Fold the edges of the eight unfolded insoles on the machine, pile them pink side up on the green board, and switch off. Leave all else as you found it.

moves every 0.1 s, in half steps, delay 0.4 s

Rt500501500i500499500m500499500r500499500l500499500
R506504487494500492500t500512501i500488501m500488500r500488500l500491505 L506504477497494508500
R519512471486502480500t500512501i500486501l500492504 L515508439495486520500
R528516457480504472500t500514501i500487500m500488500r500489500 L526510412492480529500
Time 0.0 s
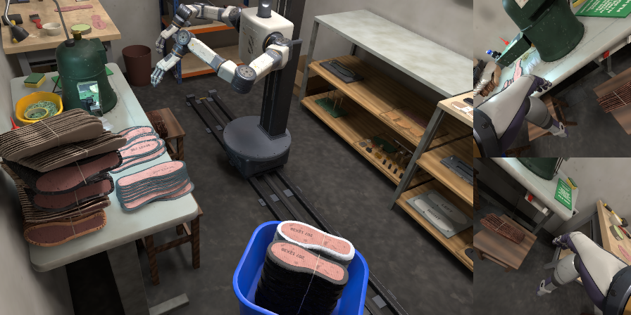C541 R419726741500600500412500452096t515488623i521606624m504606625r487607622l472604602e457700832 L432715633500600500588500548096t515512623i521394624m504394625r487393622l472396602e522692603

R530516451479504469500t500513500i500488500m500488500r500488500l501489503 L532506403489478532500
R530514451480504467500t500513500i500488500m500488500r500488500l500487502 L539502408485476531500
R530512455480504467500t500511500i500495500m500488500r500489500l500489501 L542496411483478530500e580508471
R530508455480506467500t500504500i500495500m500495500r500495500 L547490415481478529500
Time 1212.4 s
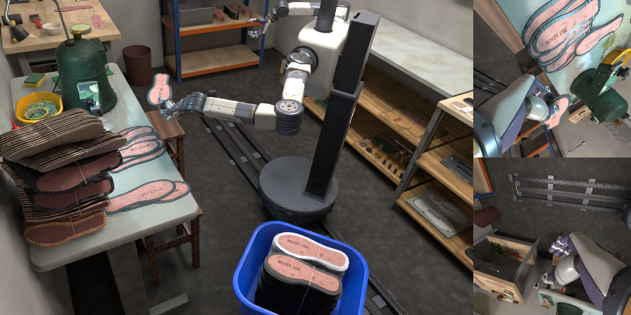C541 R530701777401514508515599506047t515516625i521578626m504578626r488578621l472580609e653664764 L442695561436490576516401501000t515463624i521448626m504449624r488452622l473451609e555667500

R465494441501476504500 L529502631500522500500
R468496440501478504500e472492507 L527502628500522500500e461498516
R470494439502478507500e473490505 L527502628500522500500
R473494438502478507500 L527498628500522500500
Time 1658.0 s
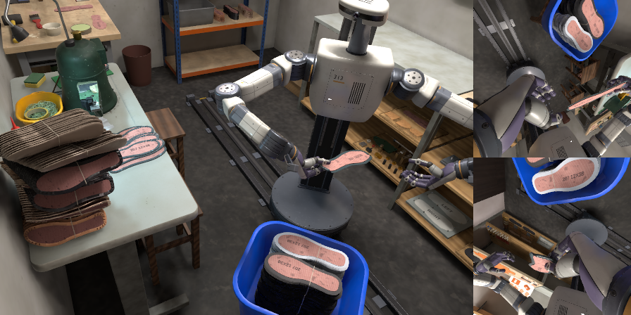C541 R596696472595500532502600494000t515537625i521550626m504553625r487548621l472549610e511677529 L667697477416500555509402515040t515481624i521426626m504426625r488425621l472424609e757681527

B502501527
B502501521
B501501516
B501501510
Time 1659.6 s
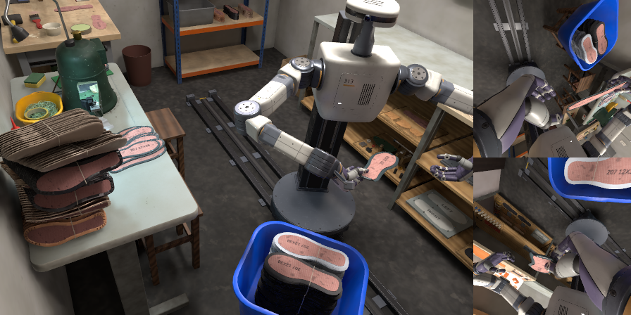C541 R621696466587500549503600495000t515537625i521550626m504553625r487548621l472549610e525677508 L689697484408501538506402517040t515481624i521426626m504426625r488425621l472424609e767681547

R441500488503558499500
R436502484502556501500
R425502484502558501500
R416502486500558500500
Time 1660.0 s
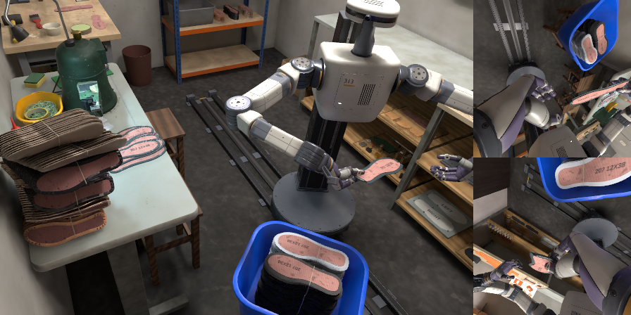C541 R615696464596500527501600494000t515537625i521551626m504553625r487548621l472549610e515676517 L689697484408501538506402517040t515481624i521426626m504426625r488425621l472424609e767681547

R409500487500556500500
R402500489500556500500
R395500491503558499500
R392502494503558499500
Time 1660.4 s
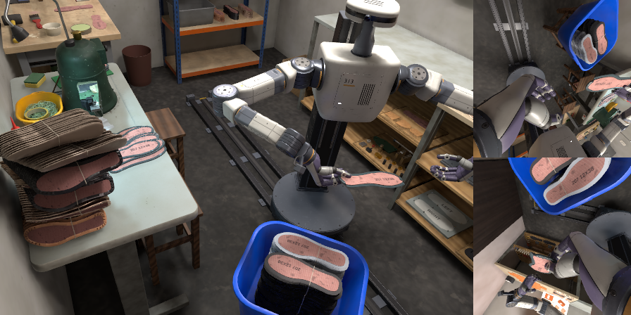C541 R603696459599500487499600496000t515537625i521551626m504553625r487548621l472549610e503674532 L690697484408500538507402517040t515481624i521426626m504426625r488425621l472424609e767681547

R384500498501558498500
R380500503500556500500
R378502508500556500500
R377502512501556498500
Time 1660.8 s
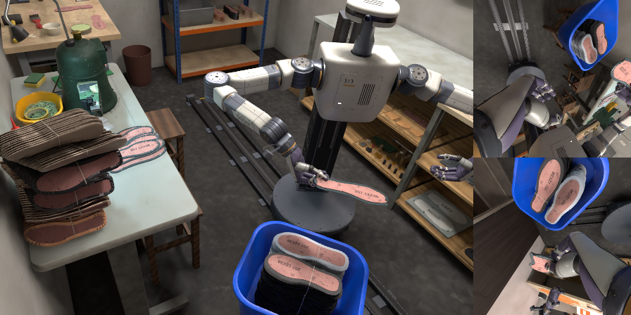C541 R580697455584500445498600497000t515537625i521551626m504553625r487548621l472549610e494670553 L689697484408500538506402517040t515481624i521426626m504426625r488425621l472424609e767681547

R375502518501556498500
R378500523501554498500i500497499m500496498
R378500529501552498500e500490566
R378500534501552498500e501496564
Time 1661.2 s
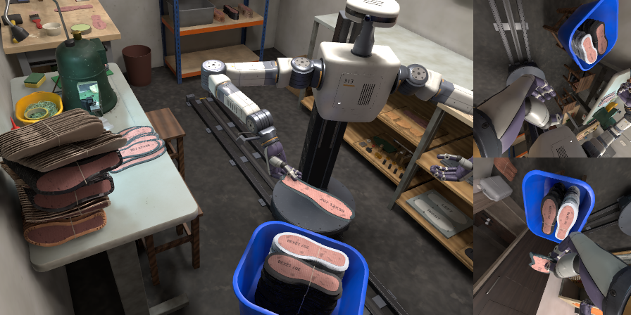C541 R558697455561500420497600498000t515537625i521551626m504553625r487548621l472549610e491667565 L689697484408501538506402517040t515481624i521426626m504426625r488425621l472424609e767681547

R379502538501552498500
R384500542500550500500
R385502549500550500500
R387500552500550500500
